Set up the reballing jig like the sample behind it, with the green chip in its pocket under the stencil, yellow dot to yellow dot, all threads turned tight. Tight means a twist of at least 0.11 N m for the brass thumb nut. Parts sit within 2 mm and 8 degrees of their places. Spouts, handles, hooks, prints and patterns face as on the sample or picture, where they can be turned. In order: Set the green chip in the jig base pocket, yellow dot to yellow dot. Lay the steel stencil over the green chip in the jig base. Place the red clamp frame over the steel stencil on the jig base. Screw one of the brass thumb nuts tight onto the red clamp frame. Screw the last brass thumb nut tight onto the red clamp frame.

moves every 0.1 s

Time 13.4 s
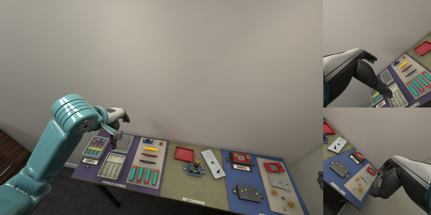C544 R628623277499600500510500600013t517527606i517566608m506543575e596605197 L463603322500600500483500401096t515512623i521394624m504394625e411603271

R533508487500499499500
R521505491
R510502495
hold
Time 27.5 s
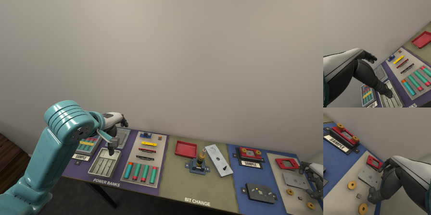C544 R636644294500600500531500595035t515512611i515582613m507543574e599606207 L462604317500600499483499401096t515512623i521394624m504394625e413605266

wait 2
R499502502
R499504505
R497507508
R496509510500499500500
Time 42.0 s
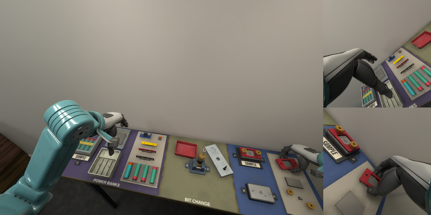C544 R638648315500600500502500600042t515515624i524571626m506572625e606601229 L462604317500600499483499401096t515512623i521394624m504394625e413605267

Rt501509499i499496499m500497499
Rt500508499i499494499m500495499
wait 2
R500499500t501509499
R499496500
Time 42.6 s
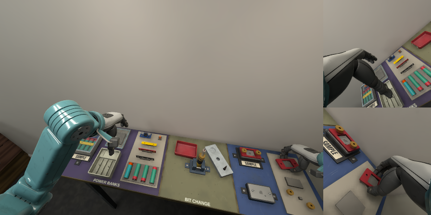C544 R637648315500600500502500600041t515515624i524570625m506571625e606601229 L462604317500600499483499401096t515512623i521394624m504394625e413605267

R496491498
R491487494
R480488486500502500500
R468490479500504500500
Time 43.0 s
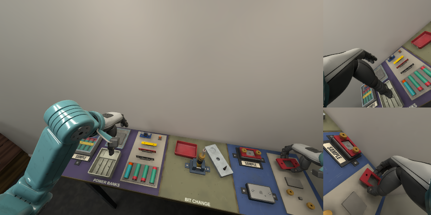C544 R633643313500600500503500600041t515515624i524570625m506571625e605602224 L462604317500600499483499401096t515512623i521394624m504394625e413605267

R458494473500504501500
R454497470500504501500e475516463
R451500468500504500500e470515464
R452500469500504500500e469512465
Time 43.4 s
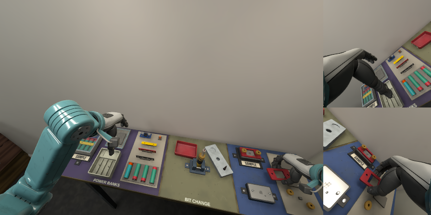C544 R614642300500600500510500600041t515515624i524570625m506571625e595608208 L462604317500600499483499401096t515512623i521394624m504394625e413605267

R455500471500503500500
R459500474500503501500
R468500480500504501500
R478501486499504500500
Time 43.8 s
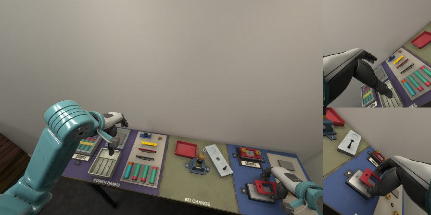C544 R597642289500600501515499599041t515515624i524570625m506571625e583611196 L462604317500600499483499401096t515512623i521394624m504394625e413605267

R487501492499502500500
R494501496500501500500
hold
hold
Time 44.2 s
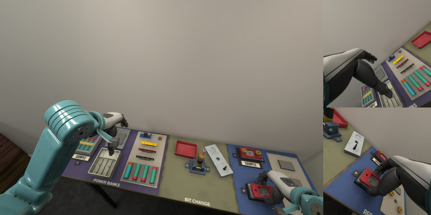C544 R594642287500600500518500598041t515515624i524570625m506571625e580612194 L462604317500600499483499401096t515512623i521394624m504394625e413605267

hold
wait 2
R500500501
hold
R500502502500501500500
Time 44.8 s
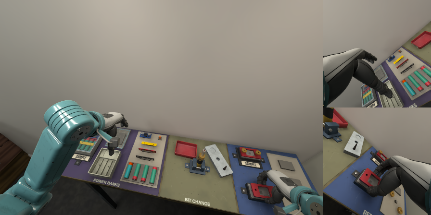C544 R594642287500600500518500598041t515515624i524570625m506571625e580612194 L462604317500600499483499401096t515512623i521394624m504394625e413605267

R500503503
R500503503500501500500
R500503502
R500503501
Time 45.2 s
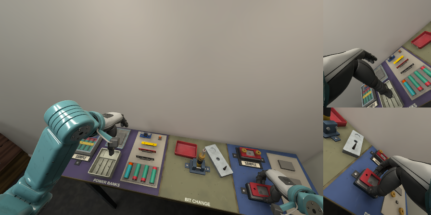C544 R594644288500600500519500598041t515515624i524570625m506571625e579612195 L462604317500600499483499401096t515512623i521394624m504394625e413605267

R500503500
hold
R500502500
hold
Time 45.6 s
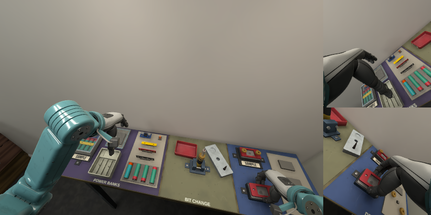C544 R594644288500600500519500598041t516515624i524570625m506571625e579612195 L462604317500600499483499401096t515512623i521394624m504394625e413605267

hold
R500501500t499512499i500495499
R500502500
R500503500
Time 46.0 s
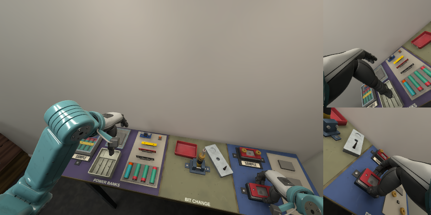C544 R594645288500600500519500598040t515515624i524570625m506571625e579612195 L462604317500600499483499401096t515512623i521394624m504394625e413605267

R500504500m500496499
R500503501
R500502501t500509499i500496499m500497499
Rt500503500i500499500m500499500
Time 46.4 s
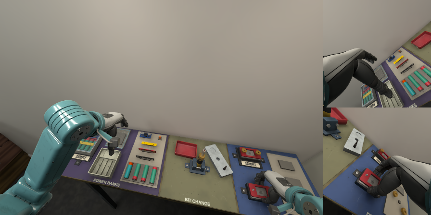C544 R594646288500600500519500598041t515515624i524570625m506571625e579612195 L462604317500600499483499401096t515512623i521394624m504394625e413605267

Rt500499500i500501500m500501500
Rt500499500i500502500m500502500
Rt500499500i500502500m500503500
Rt500498500i500503500m500503500
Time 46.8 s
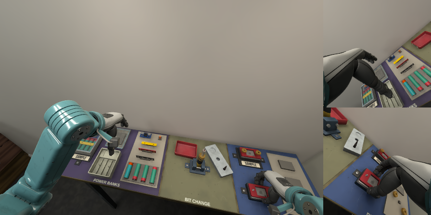C544 R594646288500600500519500598045t515512625i524572626m507573625e579612195 L462604317500600499483499401096t515512623i521394624m504394625e413605267

Rt500495500i500507500m500507500
Rt500496500i500508500m500507500
Rt500499500
Rt500503500
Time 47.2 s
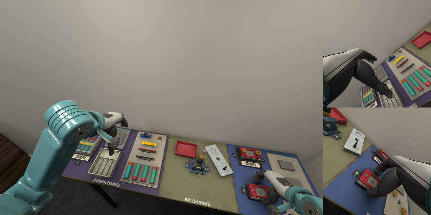C544 R594646288500600500519500598055t515510625i524580626m507581625e579612195 L462604317500600499483499401096t515512623i521394624m504394625e413605267

hold
Rt500503500
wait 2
R500499500
R500497500
R500493500
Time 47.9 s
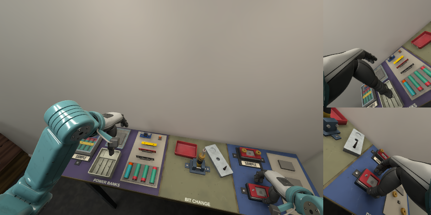C544 R594645288500600500519500598053t515512625i524581626m507581625e579612195 L462604317500600499483499401096t515512623i521394624m504394625e413605267

R500490500500499500500t500503500i500497500m500497500
R500491500500493500500t500508500i500491500m500492500
R500495500500486500500t500501500i499499500m500499500
R501498500500483501500t500511498i499495499m500495499
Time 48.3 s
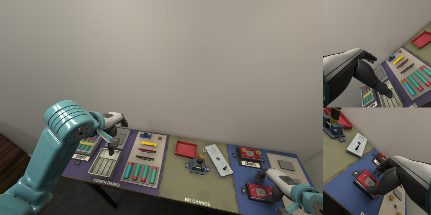C544 R594642288500600500506500600045t515517625i524576626m507576625e584611195 L462604317500600499483499401096t515512623i521394624m504394625e413605267

R501500500500481501500t500502500i500497500m500498500
R500500500500474500500t500504500i500495500m500496500e530487502
R500500500500466500500t500503500i500496500m500496500
R500500500500458500500t501509498i500496499m500496499
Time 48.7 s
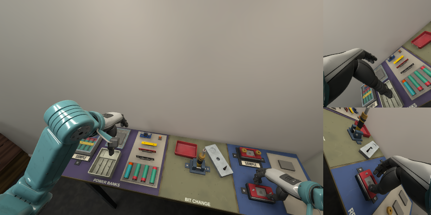C544 R594642288500600500464500593033t515523624i524570625m507571625e597605195 L462604317500600499483499401096t515512623i521394624m504394625e413605267

R500500500500453500500t502522494i499490497m499490497e541477523
R500500500500455500500t500499500i500500501m500500501
R502499500500461501500t500505500i500497500m500497500
R508498500500470501500t499489503i501504501m500504502
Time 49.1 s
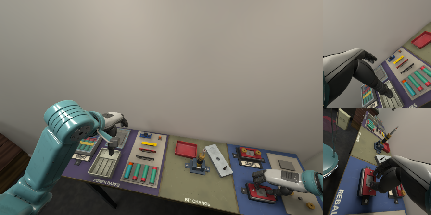C544 R595642288500600500417500556020t516532623i523566625m506567624e611596206 L462604317500600499483499401096t515512623i521394624m504394625e413605267

R516497501500478500500m500502501
R529497500500481500500
R542497500500482500500
R548498501500482500500
